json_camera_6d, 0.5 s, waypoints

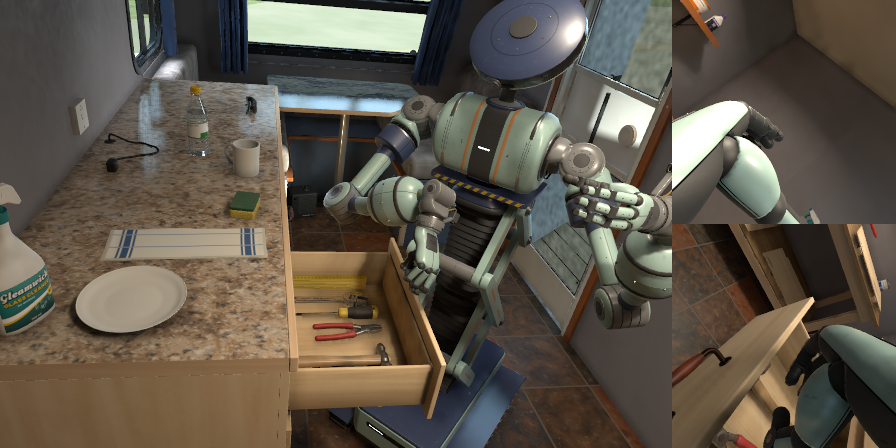R 163 140 1154, -55 71 45, 19 63 -76, 14, tips 17 26 106, 18 68 108, 6 43 75, -10 40 66. L 380 -58 775, -93 -33 14, 24 -27 93, 96, tips 15 12 123, 21 -106 124, 4 -106 125, -13 -107 122. Camera 858, 9 -86 -51
{"right": {"position": [0.163, 0.140, 1.154], "rotation": [0.816, 0.329, 0.476, 0.189, 0.627, -0.756], "gripper": 0.014, "thumb": [0.017, 0.026, 0.106], "index": [0.018, 0.068, 0.108], "middle": [0.006, 0.043, 0.075], "ring": [-0.010, 0.040, 0.066]}, "left": {"position": [0.380, -0.058, 0.775], "rotation": [0.270, -0.903, -0.335, 0.237, -0.275, 0.932], "gripper": 0.096, "thumb": [0.015, 0.012, 0.123], "index": [0.021, -0.106, 0.124], "middle": [0.004, -0.106, 0.125], "ring": [-0.013, -0.107, 0.122]}}

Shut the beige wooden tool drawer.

{"right": {"position": [0.245, 0.202, 1.115], "rotation": [0.580, 0.491, 0.650, 0.232, 0.666, -0.709], "gripper": 0.015, "thumb": [0.017, 0.025, 0.106], "index": [0.018, 0.068, 0.107], "middle": [0.006, 0.043, 0.075], "ring": [-0.010, 0.040, 0.065]}, "left": {"position": [0.380, -0.058, 0.776], "rotation": [0.272, -0.902, -0.334, 0.237, -0.274, 0.932], "gripper": 0.096, "thumb": [0.015, 0.012, 0.123], "index": [0.021, -0.106, 0.124], "middle": [0.004, -0.106, 0.125], "ring": [-0.013, -0.107, 0.122]}}
